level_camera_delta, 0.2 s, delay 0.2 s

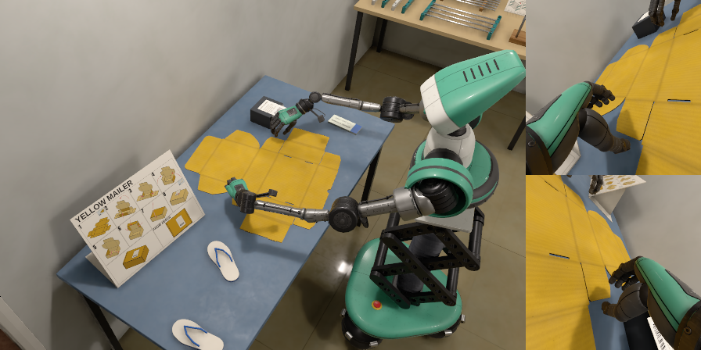R 82 1420 1537, -35 94 3, -82 -29 -50, 35, tips 15 21 125, 21 72 125, 4 72 125, -12 72 122, -28 74 109. L -85 1409 1164, -9 95 30, 33 31 -89, 79, tips 15 1 124, 21 -94 126, 4 -94 125, -12 -95 122, -28 -95 107. Base. Camera 1462, 0 74 67, 100 0 0

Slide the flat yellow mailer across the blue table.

R500508500502492502500t500500500i500500500m500500500r500500500l500500500 L500508504502507502499t500500500i500500500m500500500r500500500l500500500 B500500500
